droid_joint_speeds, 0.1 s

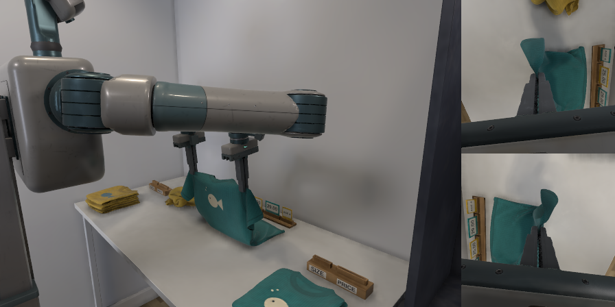R joints 85 38 -93 115 -102 85 -13, 563 -154 236, 10 0 -100, -100 -1 -10, 4. L joints 94 35 -105 114 -98 76 -10, 562 148 236, 9 0 -100, 100 0 9, 4. Torso joints 840. Base. Camera -114 -859 582, 64 73 -22, 75 -66 -2

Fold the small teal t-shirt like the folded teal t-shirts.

[-0.16, 0.03, -0.11, 0.30, -0.36, -0.02, 0.32, 0.99, -0.17, 0.05, -0.10, 0.32, -0.43, -0.05, 0.37, 1.00, 0.000, 0.000, 0.000, 0.00]
